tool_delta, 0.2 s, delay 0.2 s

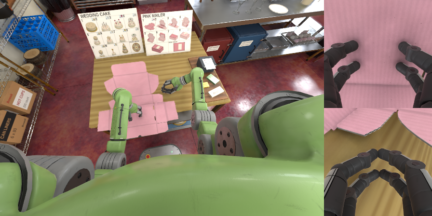R 16 700 476, -77 64 1, -55 -67 50, 0, tips 18 -6 148, 18 7 148, -18 9 147, -18 -5 147. L -198 733 288, 0 100 1, -98 1 -18, 59, tips 18 37 147, 18 -37 146, -18 -37 147, -18 38 147. Base. Camera 1521, 0 91 42, 100 0 0

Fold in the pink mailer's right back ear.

R569467534508498465500t500504498i500492497m500495498r500506498 L504501513500501499505t500500500i500495502m500500499r500495500 B500500500
